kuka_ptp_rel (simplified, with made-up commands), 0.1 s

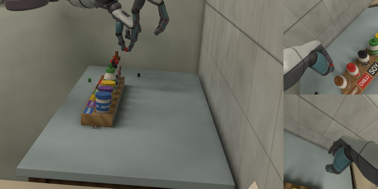R joints 120 23 -81 98 60 -88 71, 778 68 337, 0 0 -100, 100 3 0, 46, tips 21 24 153, 34 91 154, 9 91 154. L joints 64 84 -39 123 66 -59 32, 628 412 197, 3 1 -100, -99 16 -3, 1, tips 21 -43 153, 24 -71 155, 9 -56 78. Torso joints 455. Base. Camera 1040 -1432 554, -17 94 -29, 98 20 7

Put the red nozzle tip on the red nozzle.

R: PTP_REL {A1 0.02, A2 0.00, A3 0.01, A4 0.05, A5 0.00, A6 -0.04, A7 0.04}
R: GRIP(46.2)
L: PTP_REL {A1 -0.03, A2 0.32, A3 0.33, A4 2.18, A5 -0.04, A6 -0.15, A7 0.82}
L: GRIP(0.0)
